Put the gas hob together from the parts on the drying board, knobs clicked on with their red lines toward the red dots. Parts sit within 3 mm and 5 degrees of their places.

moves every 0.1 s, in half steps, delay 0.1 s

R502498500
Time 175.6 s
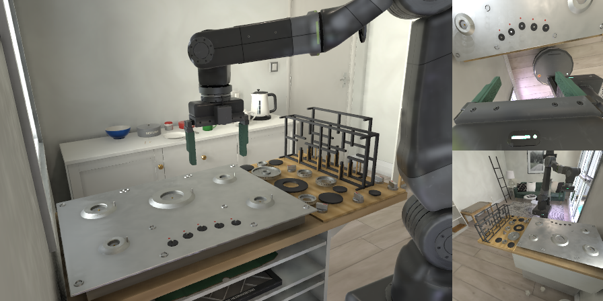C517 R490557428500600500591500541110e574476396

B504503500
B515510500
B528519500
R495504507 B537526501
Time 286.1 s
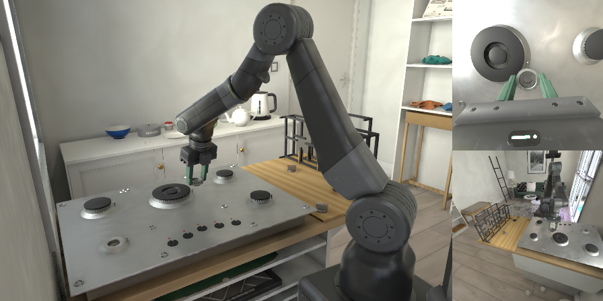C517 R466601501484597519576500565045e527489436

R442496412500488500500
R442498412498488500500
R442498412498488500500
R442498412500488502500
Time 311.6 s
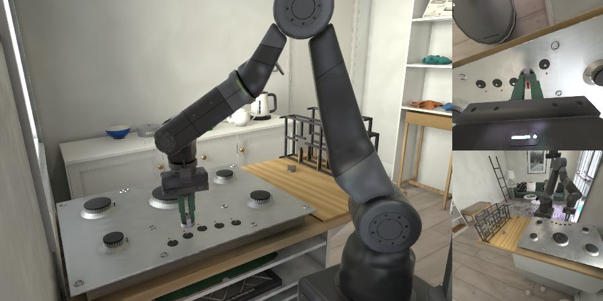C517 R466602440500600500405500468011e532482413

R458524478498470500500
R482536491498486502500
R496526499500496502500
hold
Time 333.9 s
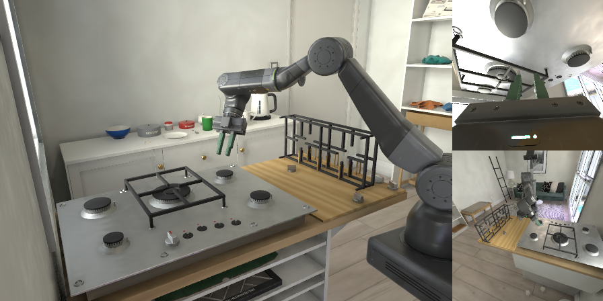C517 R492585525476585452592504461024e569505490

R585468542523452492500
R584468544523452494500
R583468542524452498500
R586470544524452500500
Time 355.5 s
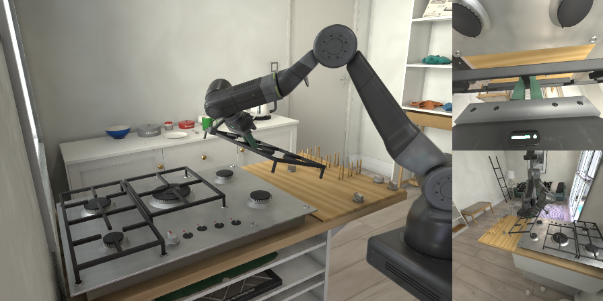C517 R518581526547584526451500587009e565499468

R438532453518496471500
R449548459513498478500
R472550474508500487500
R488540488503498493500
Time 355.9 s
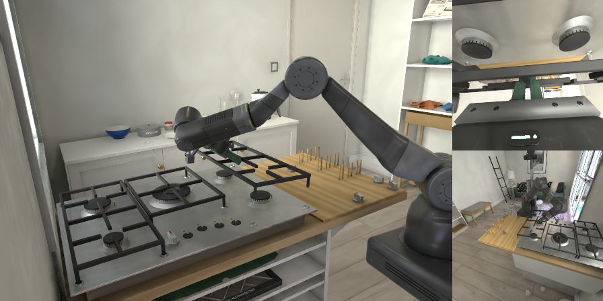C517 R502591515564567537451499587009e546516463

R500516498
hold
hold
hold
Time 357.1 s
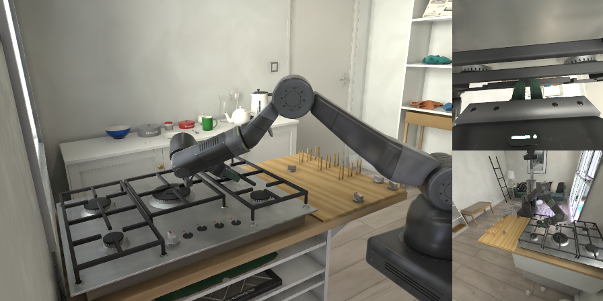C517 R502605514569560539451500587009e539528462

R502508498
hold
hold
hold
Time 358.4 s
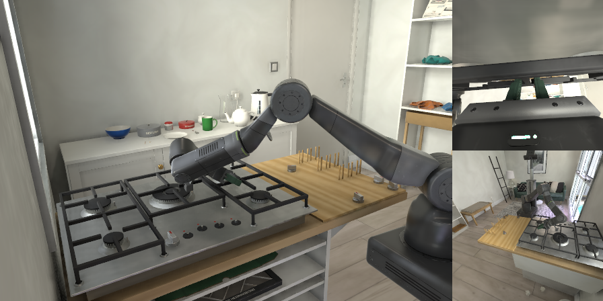C517 R502607514570559540451500587024e537530463

hold
R499496496498500502500
R490486489495500509500
R480478485492500513500
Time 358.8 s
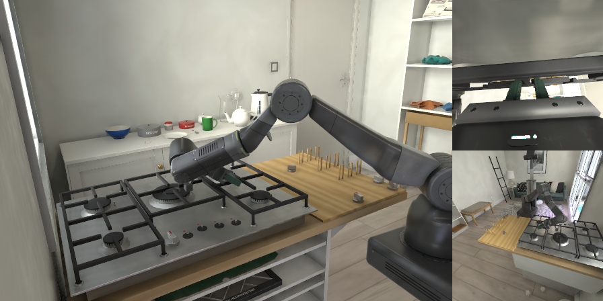C517 R501607514570560539451500587024e537530463

R475472482492500515500
R483470484494502513500
R511466492496508511500
R545470501498518510500
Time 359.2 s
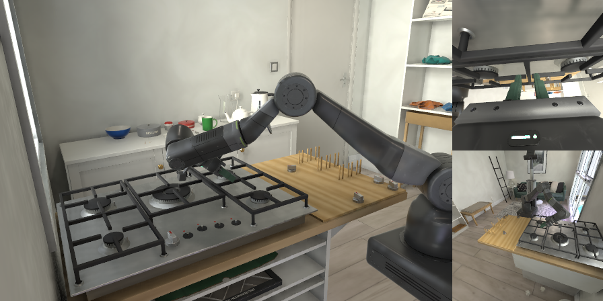C517 R497602511564568536451500587024e539526461

R580484506498530512500
R604496505496538515500
R612500505496542517500
R610500506498544516500
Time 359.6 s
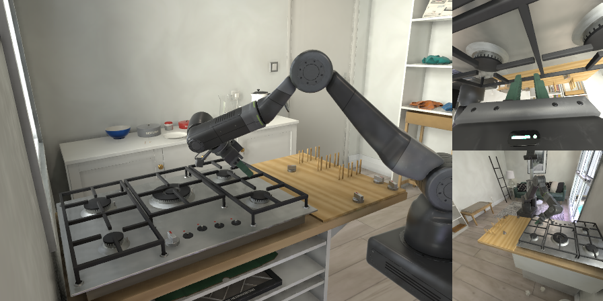C517 R515599512562576518474498597024e550513465

R608500506498544516500
R608500506498542516500
R608500506500542516500
R606498506502542516500
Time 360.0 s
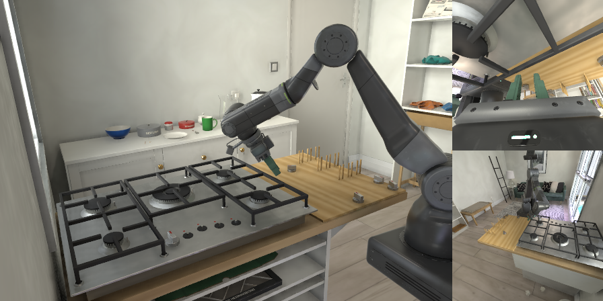C517 R539599514555584498507498600024e567499471

R606498506504542516500
R606500508504542516500
R605500510506540515500
R605500510508540515500
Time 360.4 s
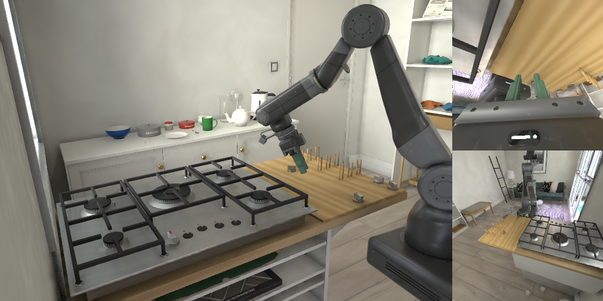C517 R562600516541590485539498592024e585488473

R607500510508542515500
R607498512510542513500
R605498512510542513500
R605500512512540512500
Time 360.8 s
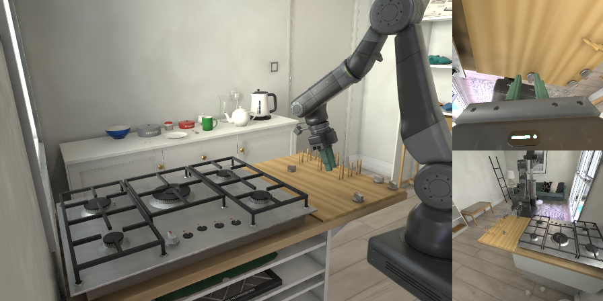C517 R583600518527594480563498577024e602481472

R605500514514540510500
R605500514513542508500
R606500516513542506500
R608498516515542506500
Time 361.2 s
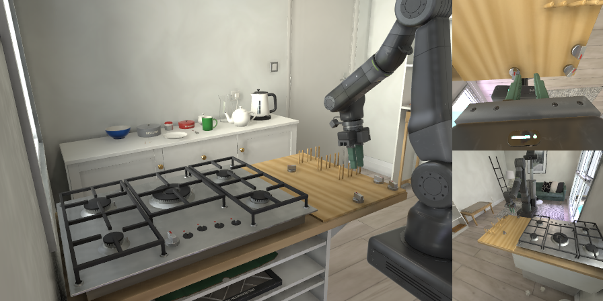C517 R606600521512598483585499553024e617477469

R608498516517542506500
R606502516517540506500
R602510517515538504500
R585520515512534502500
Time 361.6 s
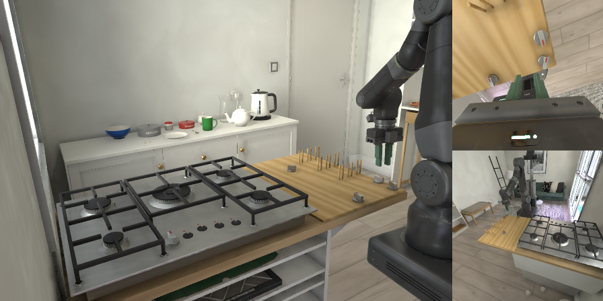C517 R629600525502600492597500523024e626476465

R550536511508520501500
R521538505504508499500
R504522501
hold
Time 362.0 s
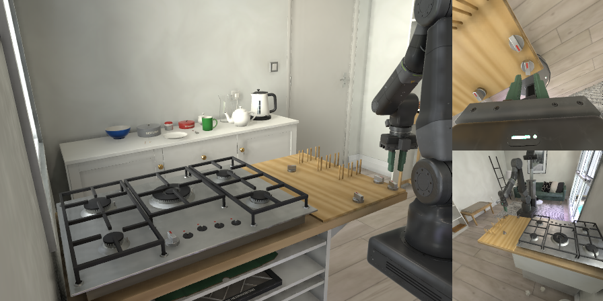C517 R642608527499600499600501506024e629477471

hold
hold
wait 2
R500500502
hold
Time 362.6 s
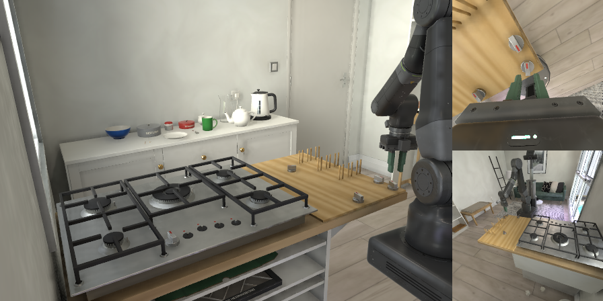C517 R642608527500600499600500506024e629477472

R500500502
hold
hold
R500518498
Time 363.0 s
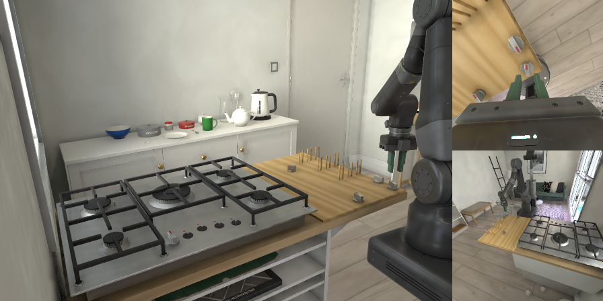C517 R642608528500600499600500506024e629477472

R500536498500498500500
R498546498
R498546498502500500500
R500540498
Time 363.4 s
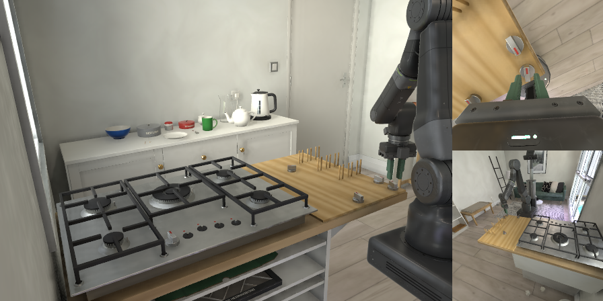C517 R642616528500600498600500507024e629479479

R500532498502498500500
R500520498
hold
hold
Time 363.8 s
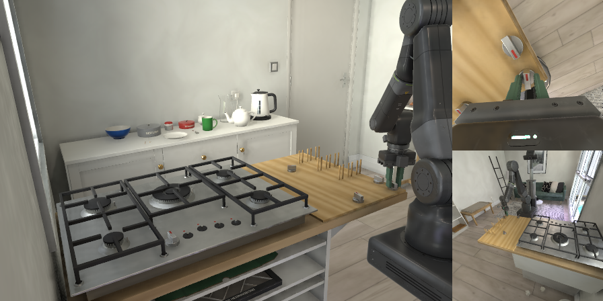C517 R642622527500600499600500508024e628482486

R500498500500500500476
hold
hold
hold
hold
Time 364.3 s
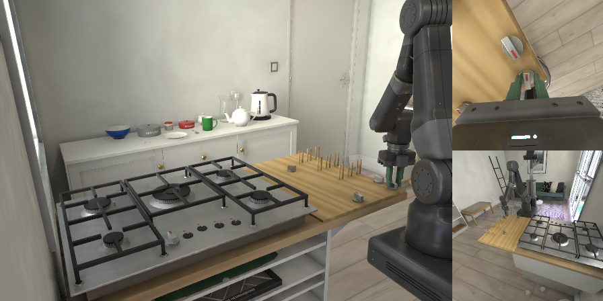C517 R642622528500600499600500508024e628482486

hold
hold
hold
R500470498
R498438498
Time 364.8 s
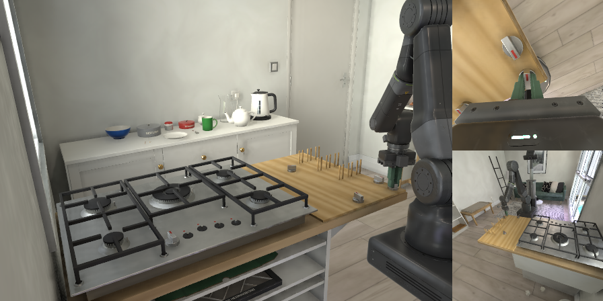C517 R642621528500600499600500508011e628482486

R489414494
R476406485
R450422475500496500500
R426448463500494500500
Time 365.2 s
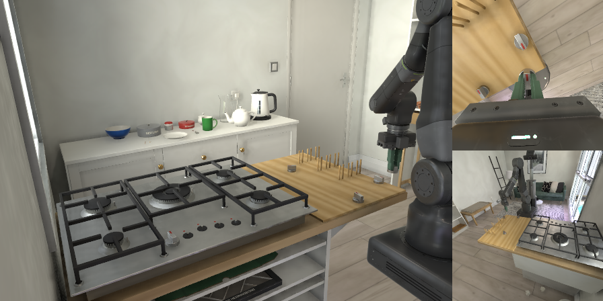C517 R638603526500600500600500508011e629476467

R408474455498494500500
R402492454498492502500
R400500452498492502500
R400502452500492502500
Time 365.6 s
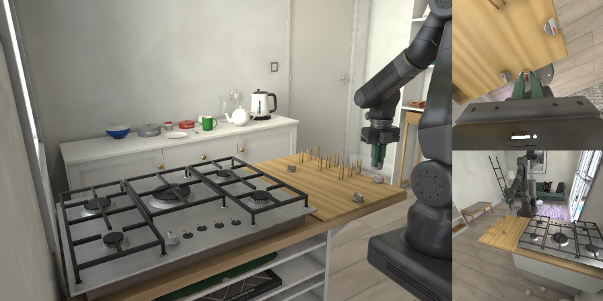C517 R618598516501600500599500514011e628474453

R400502452500492502500
R400502452498494502500
R400502452498494502500
R398502453498492502500
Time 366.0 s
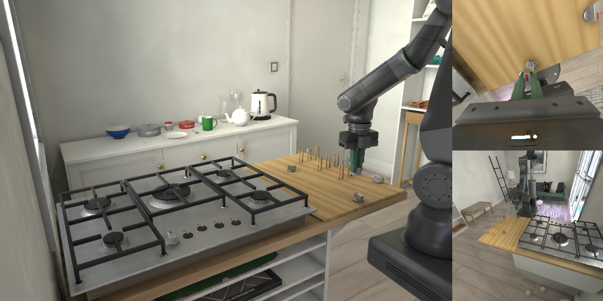C517 R596598506501600500598500519011e628474449

R398500453498492500500
R400502452500494500500
R400502452500494502500
R398502455498492502500
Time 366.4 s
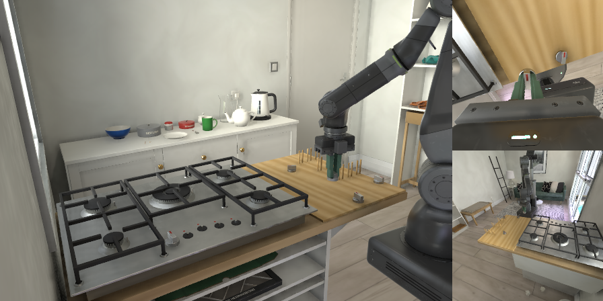C517 R574598495501600500597499524011e623474450

R400502454498492502500
R400502452498492502500
R400502452498492502500
R400502452498494500500
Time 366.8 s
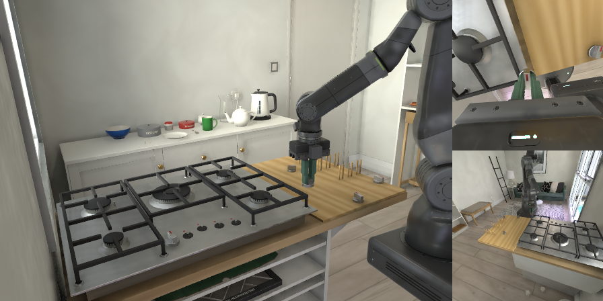C517 R552597485500600500595500530011e612475451

R400502454500494500500
R400502454500492502500
R400502452498492502500
R400500452498492500500
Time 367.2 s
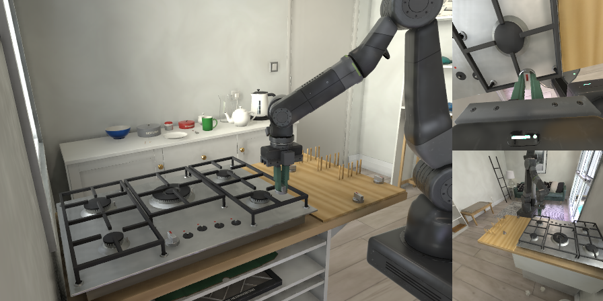C517 R533598476500600500594500534011e598479450

R402500454500494500500
R404500456500494502500
R404500454498492502500
R402500454498492502500
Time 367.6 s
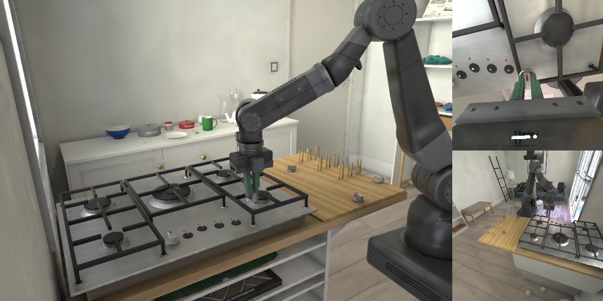C517 R508598464500600500592500540011e583485446

R402500454500492500500
R404498454500492500500
R404498454500494502500
R406502456500494502500
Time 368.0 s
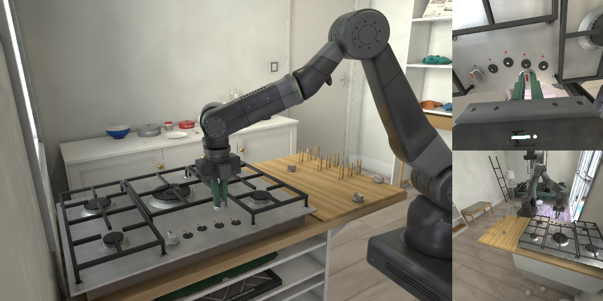C517 R486598453501600500589499545011e568494442

R413518459500494502500
R424534463498494502500
R452544479498496500500
R483544493
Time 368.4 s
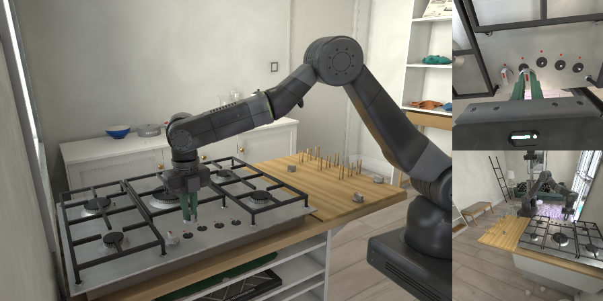C517 R468603445501600500587500549011e554506437

R500526498
hold
hold
hold
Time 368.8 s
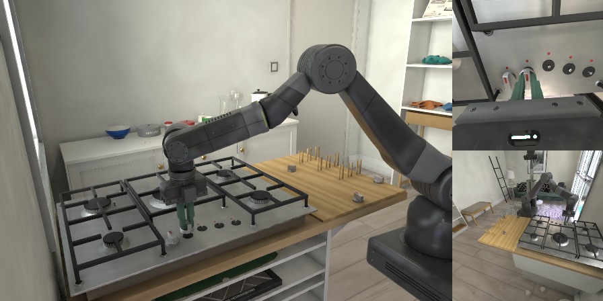C517 R467608444500600499587500549011e550510437

hold
hold
hold
R504498501
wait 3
R502508502
R500516502502500502500
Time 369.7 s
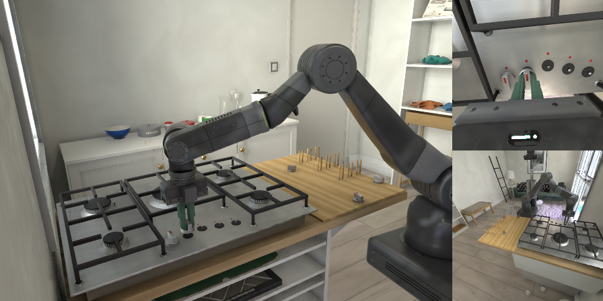C517 R467608444500600499587500549011e551510437

R500518502
R502512500
R502506500
hold
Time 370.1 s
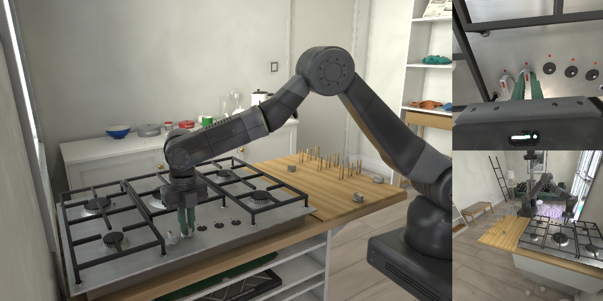C517 R467612445500600500587500549011e550511437

hold
R502504502
R502510502
R502516502
R502522502
R502526502
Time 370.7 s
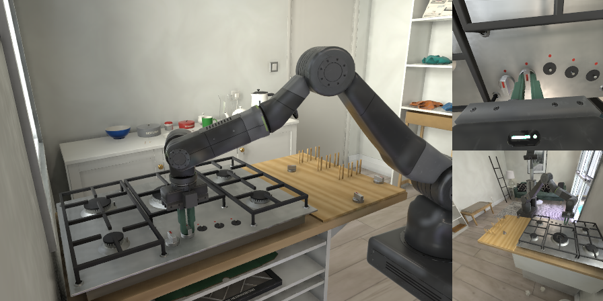C517 R467612445499600500587500549011e549511437

R502532502
R502534502
R502534502
hold
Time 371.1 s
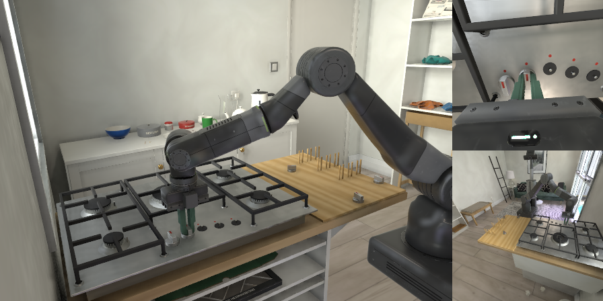C517 R467612445499600500587501549011e549511437

R502536502
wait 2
R500510502
R502516502
R502512502
R502506502
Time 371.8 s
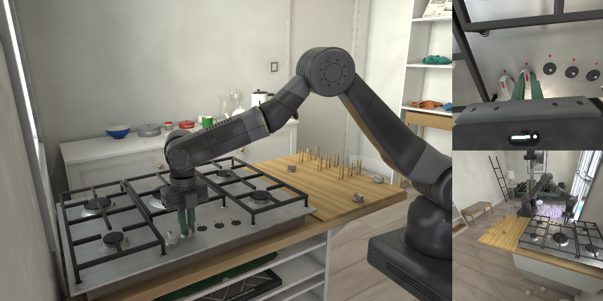C517 R467612445500600500587500549011e549511436

R501504504
hold
hold
R502498502
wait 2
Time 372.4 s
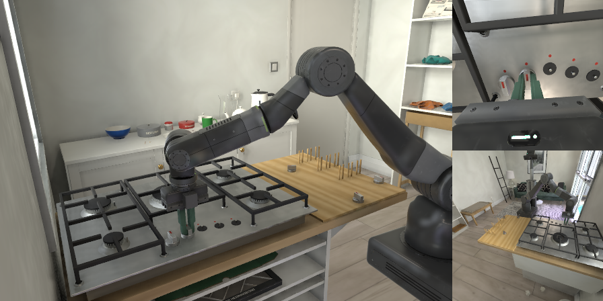C517 R467612445500600500587500549011e549511437

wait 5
R502498502500500500510
R502498502500500500509
hold
hold
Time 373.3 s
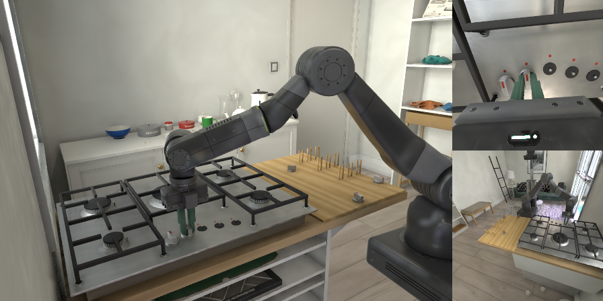C517 R467612445500600500587500549021e550511437

R502494500
R502472500
R507450509500498498503
R528448536500492498500
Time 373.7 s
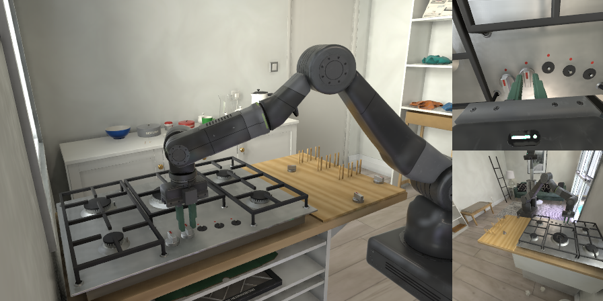C517 R467608445500600500587500549020e550510437

R546462564500486500500
R557480580500482500500
R562494586500480500500
R564500587500480500500
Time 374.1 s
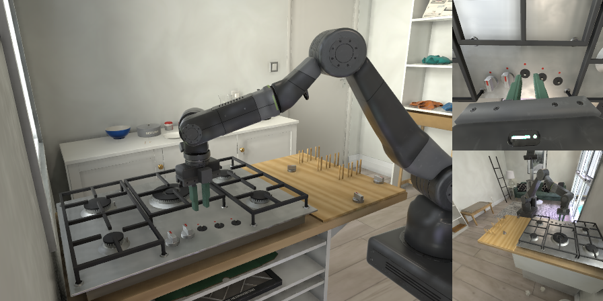C517 R477601459500600500581500559023e558502443

R564498587500480500500
R564498587500480500500
R564498587502480500500
R564498587502480500500
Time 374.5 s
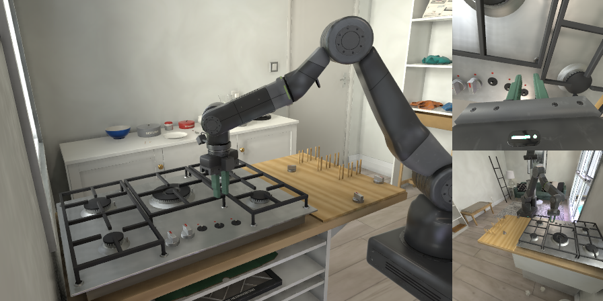C517 R491601479500600500571500571023e565496452

R564498587500480498500
R562498588500480498500
R562500588502480500500
R564500587502480500500
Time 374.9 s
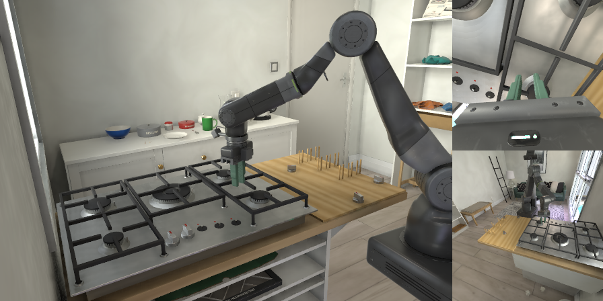C517 R504601499501600500559500581023e572493461

R564498585500480500500
R564498585500480500500
R564498587500480500500
R564498587502480500500
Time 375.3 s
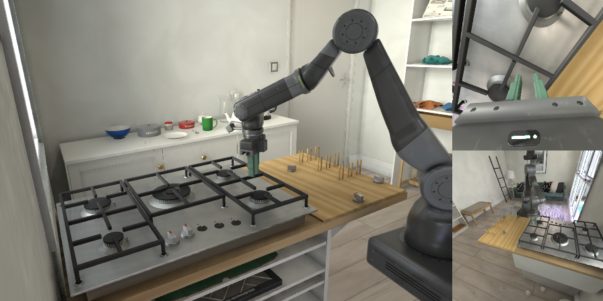C517 R518601518500600500545500589023e577491469

R564498585502480500500
R564498585500480500500
R564498587500480500500
R564498587502480500500
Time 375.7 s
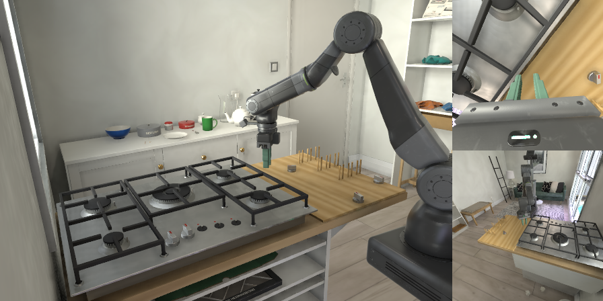C517 R531601538500600500531500595023e582491479

R564498585502480500500
R564498585500480500500
R564500585500480500500
R564500587502480500500
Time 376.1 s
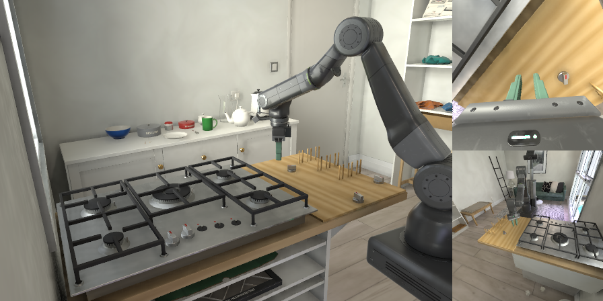C517 R545601557500600500516500599023e586494489

R564500585502480500500
R561506582502480500500
R553518571502484500500
R533532544500490498500
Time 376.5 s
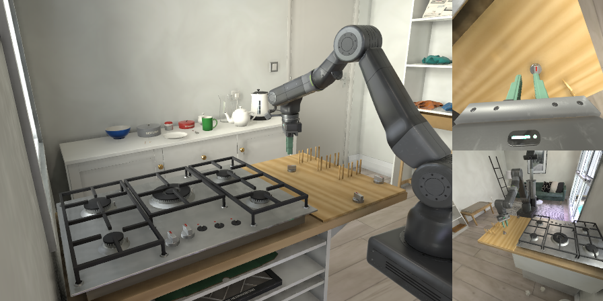C517 R558603576500600501501499600023e590498500

R515538518
R503524504502498500500
R502506498
hold
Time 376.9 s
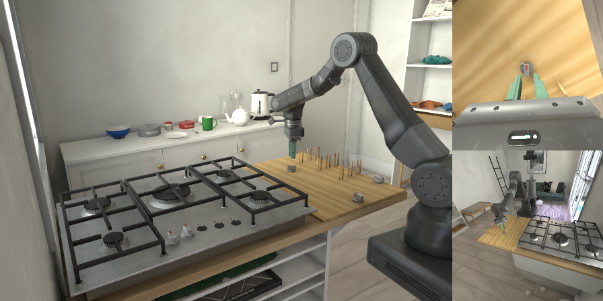C517 R561609580501600501497499600023e590502506

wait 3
R500498498
hold
hold
R502502498
R502516498500504500500
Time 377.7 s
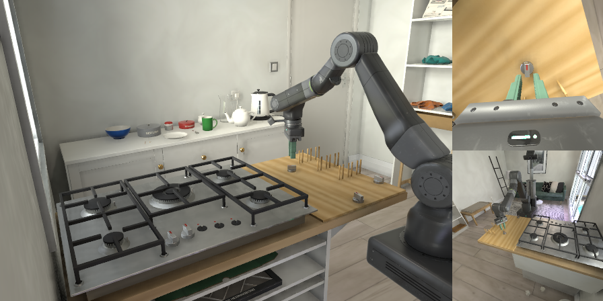C517 R561609580501600501497499600023e590502506

R502532498498508500500
R502544498498508502500
R502546498500508502500
R502538498
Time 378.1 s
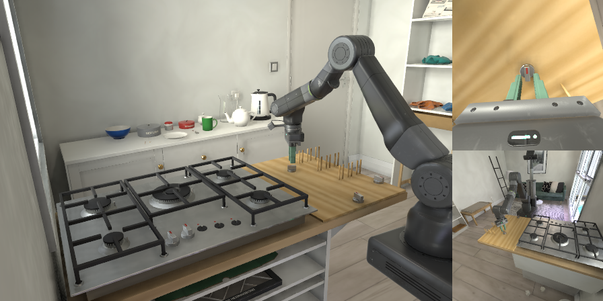C517 R561615580500600500502500600023e589505508

R500528498
R502516498
hold
hold
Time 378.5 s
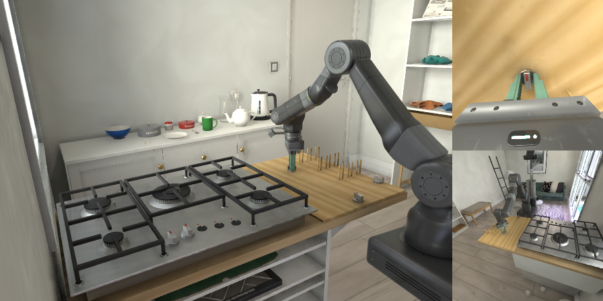C517 R561622580500600500504500600023e587508510

R502500498500500500477
hold
hold
hold
hold
